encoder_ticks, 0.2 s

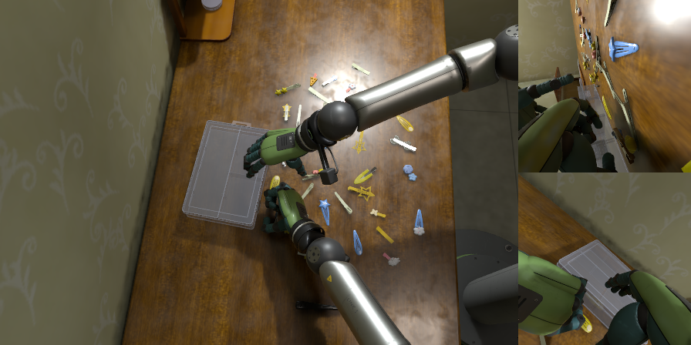R joints 61 -2 -74 44 43 -41 27, 700 95 829, 5 9 -99, 90 43 8, 96, tips 15 -12 123, 21 106 124, 4 106 126, -13 107 122, -29 105 102. L joints 50 34 -80 69 9 -8 -9, 696 169 781, 79 18 -59, -22 98 0, 23, tips 16 -20 106, 17 -73 107, 6 -44 75, -10 -40 66, -22 -39 60. Camera 515 411 1777, 22 -29 -93, -90 -43 -7
2746,2027,1211,2547,2539,1587,2357,96,15,-12,123,21,106,124,4,106,126,-13,107,122,-29,105,102,2612,2439,1142,2835,2154,1959,1941,23,16,-20,106,17,-73,107,6,-44,75,-10,-40,66,-22,-39,60

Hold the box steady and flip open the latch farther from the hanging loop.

2733,2006,1212,2496,2544,1620,2333,96,16,-12,123,21,106,124,4,106,126,-13,107,122,-29,105,102,2612,2438,1140,2833,2155,1960,1941,24,16,-20,106,17,-74,107,6,-44,75,-10,-40,66,-21,-39,60
